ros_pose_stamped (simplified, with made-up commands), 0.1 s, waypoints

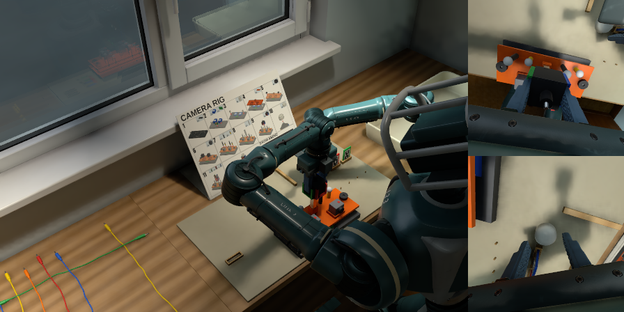R 528 -120 58, 0 0 -100, 87 50 0, 53. L 395 2 174, 0 0 -100, 1 -100 0, 46. Base. Camera -318 773 1188, 62 -43 -65, -61 -79 -5
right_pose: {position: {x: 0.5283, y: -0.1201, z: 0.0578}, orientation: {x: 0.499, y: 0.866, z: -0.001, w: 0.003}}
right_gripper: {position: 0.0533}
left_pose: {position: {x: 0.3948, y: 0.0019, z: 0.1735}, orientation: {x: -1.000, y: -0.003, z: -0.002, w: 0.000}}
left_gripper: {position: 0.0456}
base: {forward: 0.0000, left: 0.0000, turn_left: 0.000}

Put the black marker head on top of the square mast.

right_pose: {position: {x: 0.5286, y: -0.1199, z: 0.0583}, orientation: {x: 0.500, y: 0.866, z: -0.001, w: 0.003}}
left_pose: {position: {x: 0.3949, y: 0.0020, z: 0.1672}, orientation: {x: -1.000, y: -0.004, z: 0.002, w: 0.002}}
left_gripper: {position: 0.0362}
base: {forward: 0.0003, left: 0.0000, turn_left: 0.000}
